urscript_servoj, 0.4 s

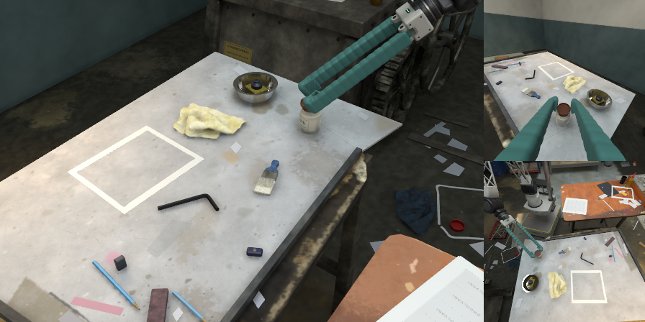R joints -13 19 127 96 37 46, 799 418 105, 37 69 -63, 88 -47 0, 46. Torso joints 178. Camera -33 1124 793, 66 -39 -64, -54 -84 -3
servoj([-0.2186, 0.3287, 2.2117, 1.6829, 0.6423, 0.8093])
rq_move(193)
set_torso([0.178])

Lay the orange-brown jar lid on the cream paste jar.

servoj([-0.2204, 0.3413, 2.2191, 1.7066, 0.6401, 0.7793])
rq_move(201)
